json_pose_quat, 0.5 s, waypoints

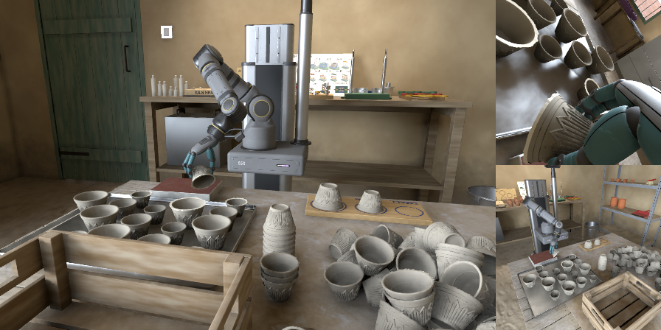R 445 -107 97, -4 -6 -100, 60 -80 3, 48, tips 13 7 105, 18 69 105, 4 66 105. Base. Camera 1384 247 379, -95 -21 -25, -22 98 0
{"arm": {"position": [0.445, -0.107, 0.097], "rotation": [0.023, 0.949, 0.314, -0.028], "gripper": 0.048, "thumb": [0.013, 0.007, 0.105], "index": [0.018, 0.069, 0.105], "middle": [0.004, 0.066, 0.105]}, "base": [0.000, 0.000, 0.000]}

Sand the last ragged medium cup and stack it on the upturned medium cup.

{"arm": {"position": [0.381, -0.133, 0.078], "rotation": [0.201, 0.805, 0.424, -0.363], "gripper": 0.034, "thumb": [0.013, 0.021, 0.104], "index": [0.018, 0.060, 0.104], "middle": [0.004, 0.061, 0.104]}}
